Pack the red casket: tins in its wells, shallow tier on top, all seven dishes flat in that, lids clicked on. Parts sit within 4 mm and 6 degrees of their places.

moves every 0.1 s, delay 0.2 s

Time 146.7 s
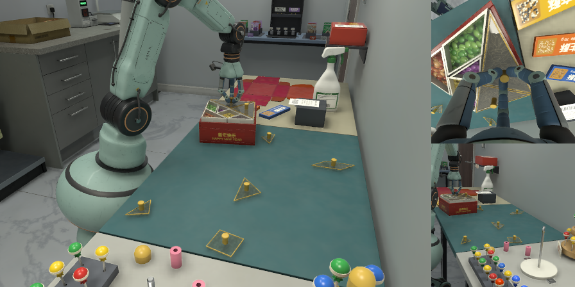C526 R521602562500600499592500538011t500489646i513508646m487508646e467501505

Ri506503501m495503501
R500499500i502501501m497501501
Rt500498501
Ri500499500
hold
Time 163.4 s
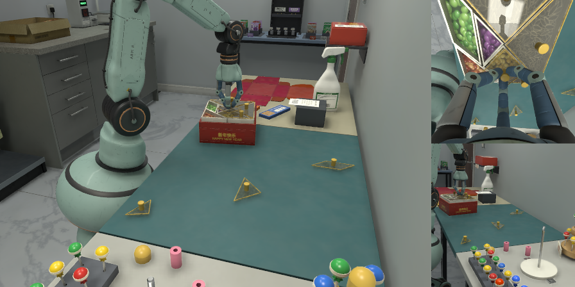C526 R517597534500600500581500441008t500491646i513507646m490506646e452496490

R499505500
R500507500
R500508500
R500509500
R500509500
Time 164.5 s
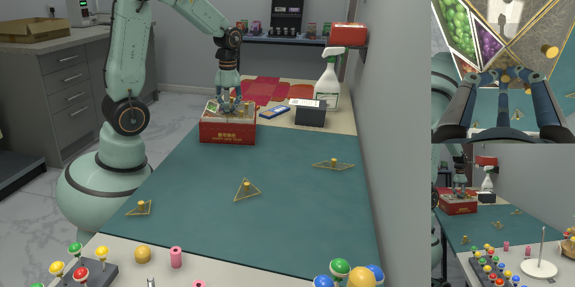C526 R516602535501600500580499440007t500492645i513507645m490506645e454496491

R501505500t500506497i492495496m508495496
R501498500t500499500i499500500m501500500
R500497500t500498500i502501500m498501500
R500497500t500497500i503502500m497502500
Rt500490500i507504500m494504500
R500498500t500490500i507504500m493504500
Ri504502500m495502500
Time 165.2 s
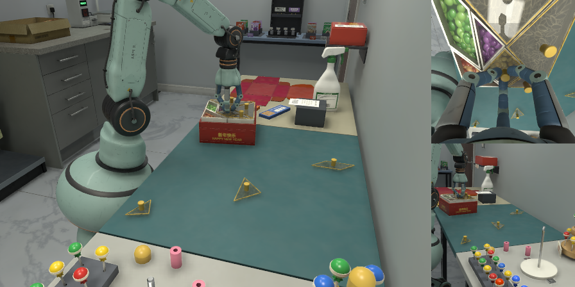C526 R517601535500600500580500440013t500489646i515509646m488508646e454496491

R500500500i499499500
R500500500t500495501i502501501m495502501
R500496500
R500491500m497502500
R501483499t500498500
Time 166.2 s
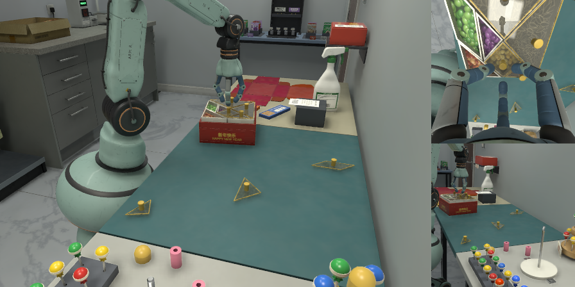C526 R518592532500600500581500441036t500474647i522513647m478513646e450495489

R534501447500490500500
R531500445499489500500
R525500446499489500500
R519500447499489499500
R512501449499489499500
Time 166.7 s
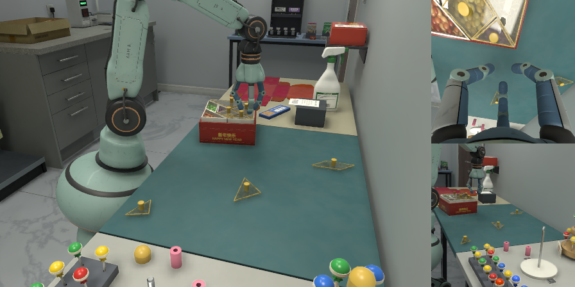C526 R534591507500600501589500455036t500474647i522513647m478513646e455496491

R506500450499489500500
R500500451499489500500
R494501453499489500500
R487501455499489500500
R481500456499490500500
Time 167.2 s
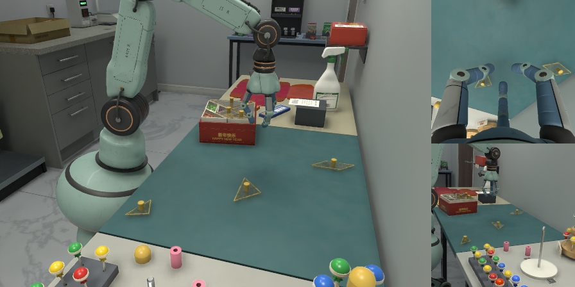C526 R539591479500600501597500474036t500474647i522513647m478513646e458497491

R475500457499490500500
R469500459499489500500
R462500461499489500500
R456501461499489500500
R450502463499489501500
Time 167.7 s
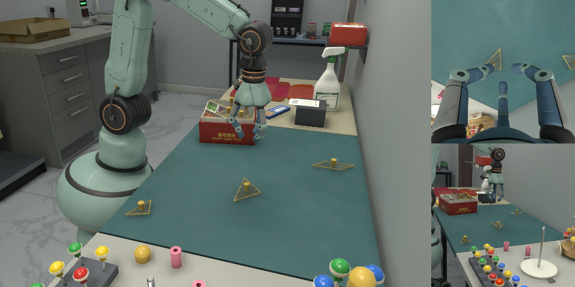C526 R528591456501600501600499494036t500474647i522513647m478513646e454496491

R444503465499489501500
R437511466499489501500
R432522467499490501500
R427533470499490501500
R423540472499489502500
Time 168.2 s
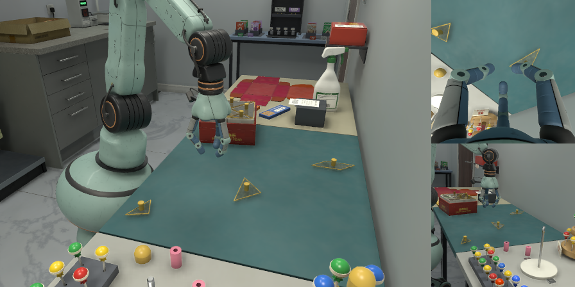C526 R499593436502600501599498515036t500474647i522513647m478513646e448495498

R431539477499491502500
R442536483500493502500
R463525490
R481514496499498501500
hold
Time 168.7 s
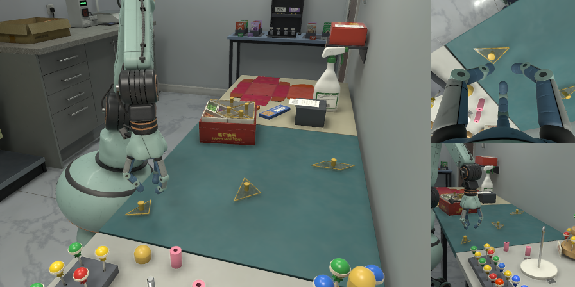C526 R462612423502600501595498532036t500474647i522513647m478513646e454496490

hold
R500500500
hold
hold
hold
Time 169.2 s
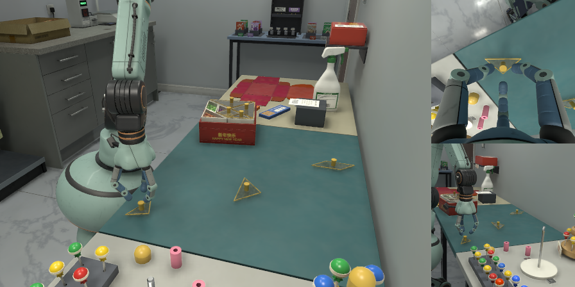C526 R457616421501600500594499533036t500474647i522513647m478513646e454496487

R500504500t500505500i495497500m504498500
R500508500
R500512500t500505500i495497500m504498500
R500515501t500505500i495497500m504498500
R500514500t500505500i495497500m504498500
R500510500t500505500i495497500m504497500
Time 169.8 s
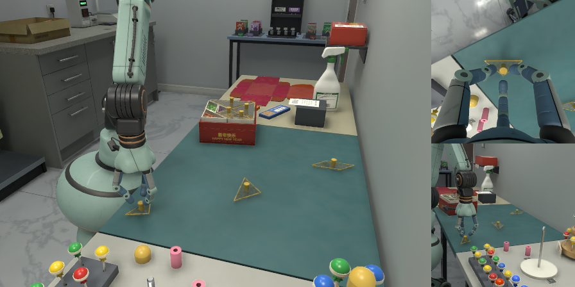C526 R457619422501600500594499533027t500479647i518510647m481511646e455496485

R500505500t500505500i495497500m504497500
R500503500t500505500i495497500m504497500
Rt500505500i495497500m504498500
R500501500t500501500i499499499m502499500
Rt500505497i493496495m506497496
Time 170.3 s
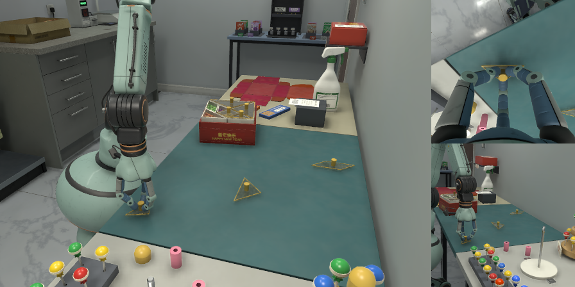C526 R457624421501600500594499533012t500486647i511506647m487508647e456497480

Rt500510494i487492491m512493492
Rt500513493i482490489m516491490
Ri483491490
Ri484491490
R500499500
R501496500
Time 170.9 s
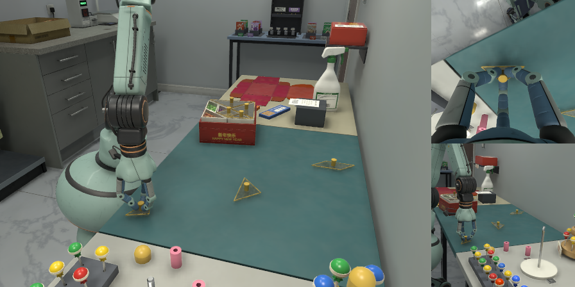C526 R457624421501600500594499533008t500488646i509505646m488507646e456497480

R505489500
R512483501500499501500
R526478503500497500500
R539477505501495500500
R550476510501494500500
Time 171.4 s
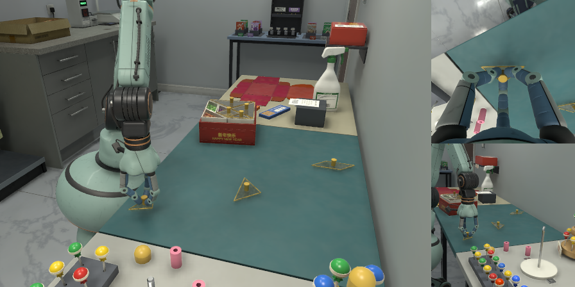C526 R461619422500600500594500534008t500488646i509505646m488507646e455496484

R556476516500493500500
R558476524500493499500
R557476530500493499500
R554476535501493499500
R551476541501492499500
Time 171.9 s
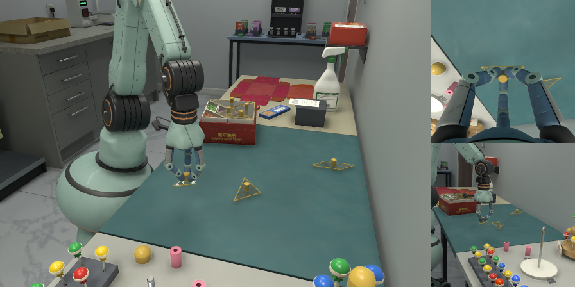C526 R489605430500600500589500545008t500488646i509505646m488507646e453496493

R547476547501492499500
R544476553501493499500
R538479557501493499500
R532483561501493499500
R526490564501493499500
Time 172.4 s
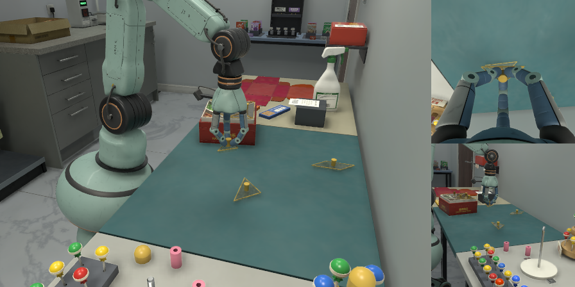C526 R515592455499600500582501557008t500488646i509505646m488507646e447495495

R521496567502493499500
R514499570502492499500
R508500571502492499500
R500500572501493500500
R493500573501493500500
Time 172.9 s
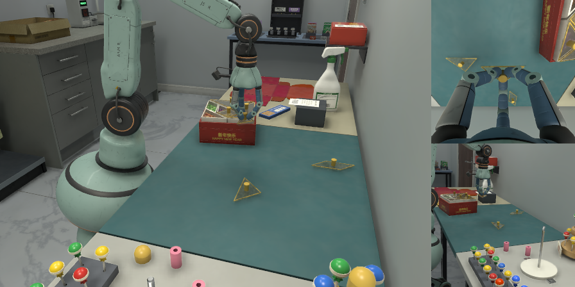C526 R527589490500600500573500568008t500488646i509505646m488507646e445495492

R486500573502493500500
R480501570502493500500
R474503566502493500500
R471506560502493500500
R473514546502494501500
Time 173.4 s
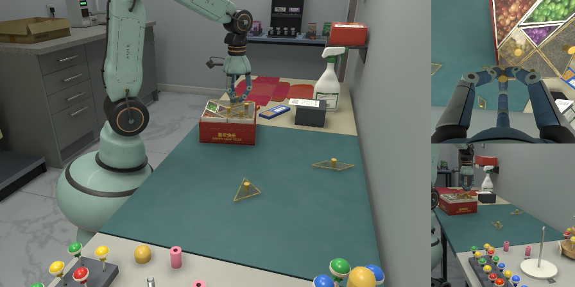C526 R522589529500600499564500577008t500488646i509505646m488507646e450495489

R480521530501496501500
R489519516
R495513506
R498506501
R500502500
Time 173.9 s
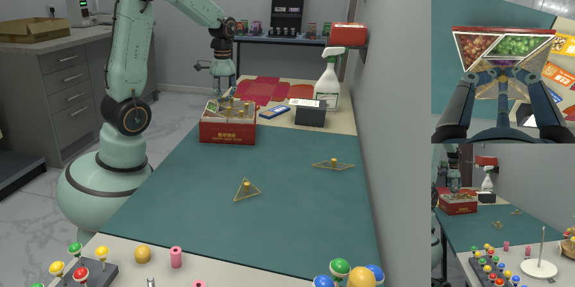C526 R512596547500600500558500581008t500488646i509505646m488507646e455496492

R500501500
hold
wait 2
R500501500
R499503500
R499504500
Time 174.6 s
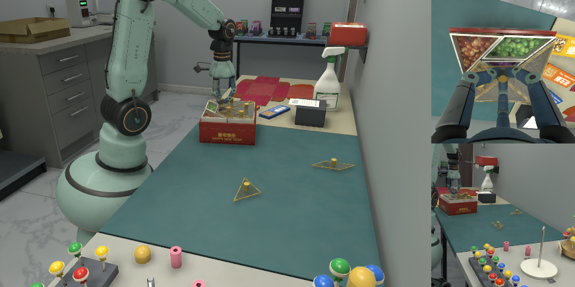C526 R511597547500600501558500581008t500488646i509505646m488507646e455496492

R500505500
R500507500i485492491m515490491
R500509500
R500509500
R500509500
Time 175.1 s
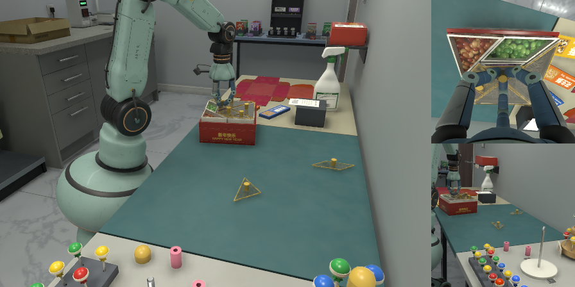C526 R511600547500600501558500581008t500488646i509505646m488507646e456496493

R500511500
R500512501
R500513501i484491490m515492491
hold
hold
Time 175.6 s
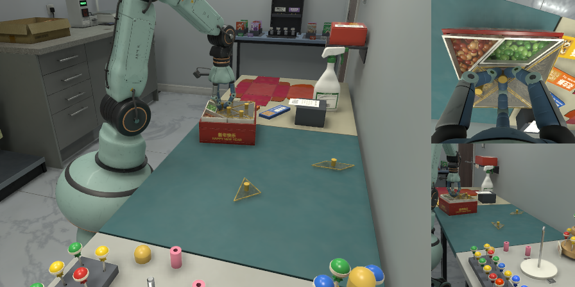C526 R511602547500600501558499581008t500489645i509505646m488506645e457497494

R500505501t500509496i488493493m512493494
R500499501t500503499i496497498m504498498
R500497500t500499500i501501500m499500500
R500497500t500497500i502502500m498502500
R500497500t500495500i504502500m496502500
Rt500493500i508504500m494504500
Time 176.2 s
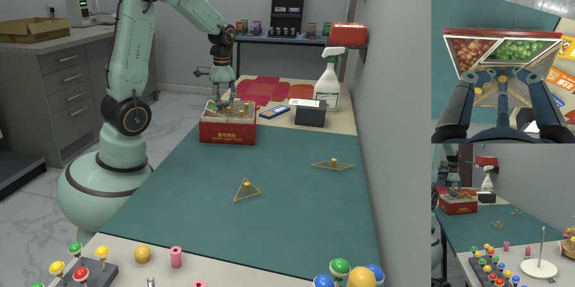C526 R511601547499600500558500581011t500487646i511506646m487507646e457497494

hold
Rm498501501
Rt500494501i506504501m496502501
R500496500
R500491500t500496500m497502500
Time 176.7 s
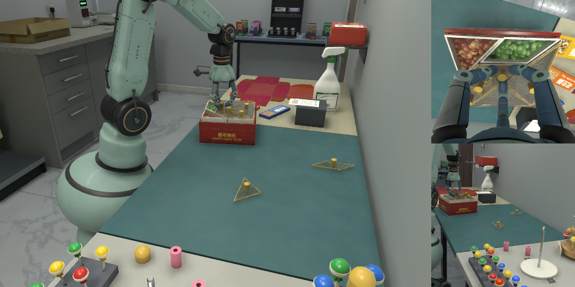C526 R511601547500600501558500581027t500479646i518510646m481511646e456496493

R501483499
R503478498
R509483492
R518490486
R531497477
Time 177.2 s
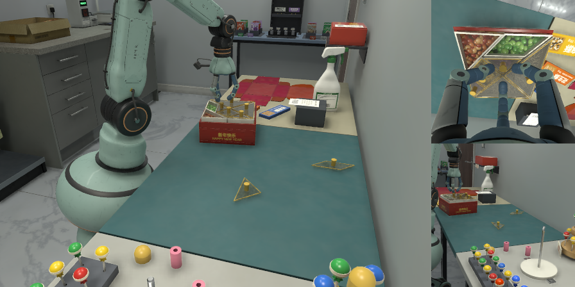C526 R512593547500600501558500581036t500474646i522513647m478513646e454496491

R541500469
R547500463
R549500461500499500500
R550501461
R551501461
